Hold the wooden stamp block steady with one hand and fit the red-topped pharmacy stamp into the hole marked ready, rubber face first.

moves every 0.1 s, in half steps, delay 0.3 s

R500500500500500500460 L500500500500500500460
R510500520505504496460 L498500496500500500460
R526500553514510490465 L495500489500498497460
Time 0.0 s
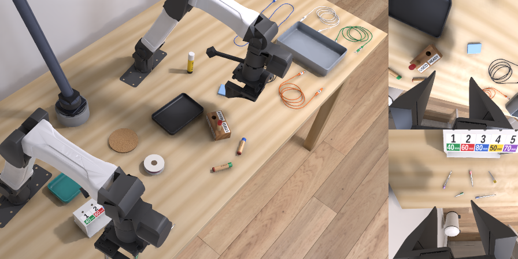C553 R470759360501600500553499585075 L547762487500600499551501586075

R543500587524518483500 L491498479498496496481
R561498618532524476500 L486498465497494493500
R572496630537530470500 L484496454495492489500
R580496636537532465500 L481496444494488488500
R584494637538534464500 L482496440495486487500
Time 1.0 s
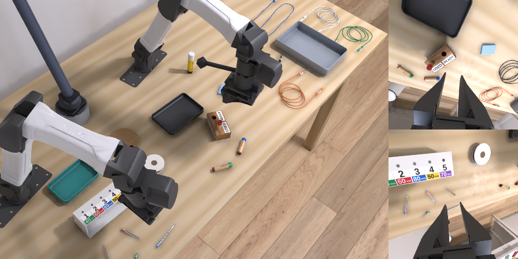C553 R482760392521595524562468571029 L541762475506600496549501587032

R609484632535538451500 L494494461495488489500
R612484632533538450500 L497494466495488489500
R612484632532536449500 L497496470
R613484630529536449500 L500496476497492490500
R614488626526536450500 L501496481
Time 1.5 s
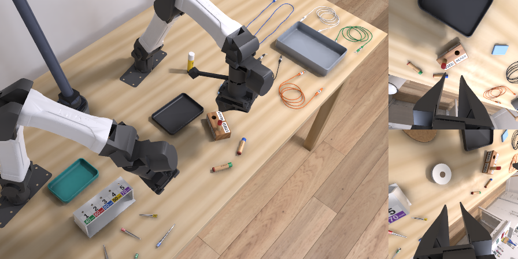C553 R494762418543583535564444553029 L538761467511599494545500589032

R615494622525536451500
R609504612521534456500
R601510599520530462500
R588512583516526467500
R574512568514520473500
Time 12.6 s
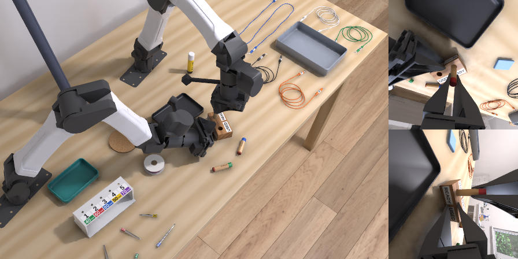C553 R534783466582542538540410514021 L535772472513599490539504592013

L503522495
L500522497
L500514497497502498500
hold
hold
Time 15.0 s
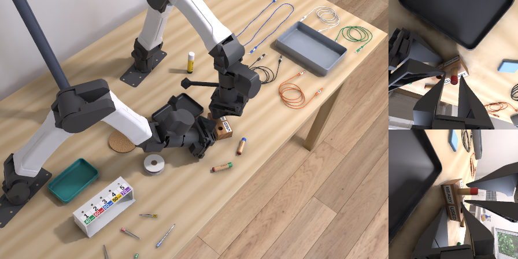C553 R534782466581546538543411515034 L535775472516598487539505592032

R432458468 L468434521505500506500
R432460468 L468444521
R439466471 L472462519
R446474476
R463486483
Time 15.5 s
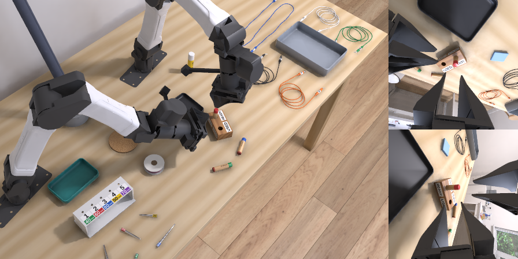C553 R526770462580548537545412516034 L534760472518597486540506591032

hold
hold
hold
hold
R494504498
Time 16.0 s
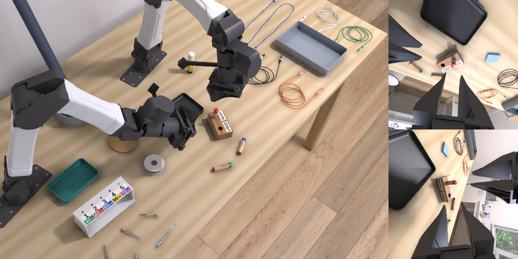C553 R519764458580548536546413516034 L532757474515598488540505591032

hold
hold
hold
hold
hold
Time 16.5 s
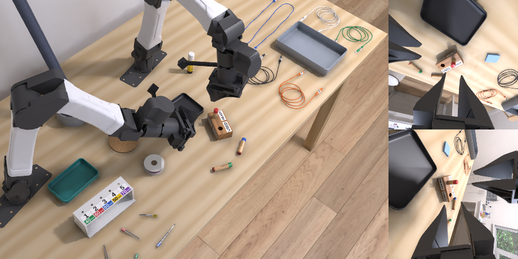C553 R518765458579549536546413516034 L532757474515598488540505591032

hold
hold
R496502499
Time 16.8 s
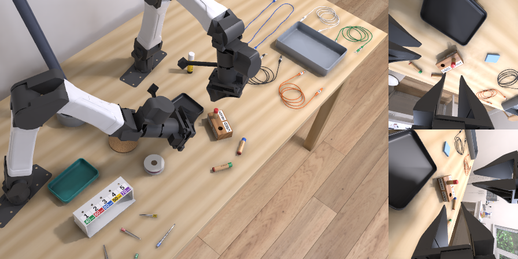C553 R518765458579549536546413516034 L532757474515598488540505591032

done
